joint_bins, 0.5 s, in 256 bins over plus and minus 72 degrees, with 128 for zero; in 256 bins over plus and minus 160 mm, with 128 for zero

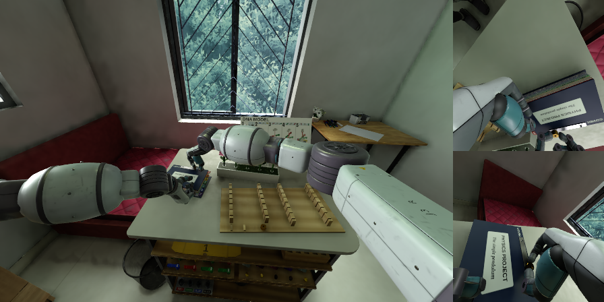R joints 113 12 -92 69 70 -49 21, 890 161 56, 1 -1 -100, 75 66 0, 5, tips 24 40 133, 27 77 135, 9 54 92. L joints 112 57 -99 119 -134 47 73, 763 167 76, 94 -25 -25, 30 19 94, 0, tips 22 -43 153, 24 -73 155, 9 -54 93. Torso joints 380. Base. Head 0 32. Camera 241 -1 573, 85 0 -53, 0 -100 0

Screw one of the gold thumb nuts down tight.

126 124 129 135 91 101 199 0 130 142 120 130 115 121 128 127 124 128 128 128 128 128 128 128 17 128 128 128 128 128 128 128 128 128 128 128 128 128 128 128
